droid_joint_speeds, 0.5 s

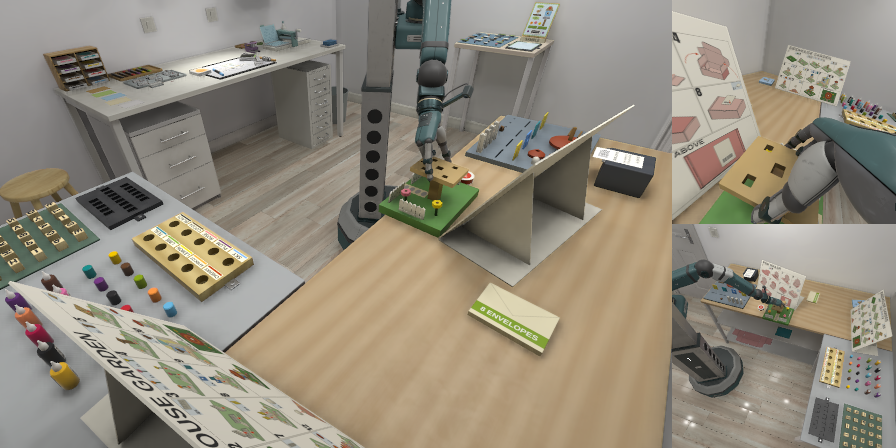R joints 89 67 72 -4 40, 101 -744 914, 39 -24 -89, -50 -86 2, 59, tips 15 -4 124, 15 95 126, 6 45 62. Torso joints 748. Base. Camera -16 -1557 1357, -14 77 -62, 99 16 -2

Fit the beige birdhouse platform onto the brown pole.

[0.00, 0.00, 0.00, 0.00, 0.00, 0.34, -0.002, -0.043, -0.005, 0.002, 0.041, -0.002, 0.000, 0.000, 0.000, 0.000, 0.000, 0.000, 0.000]
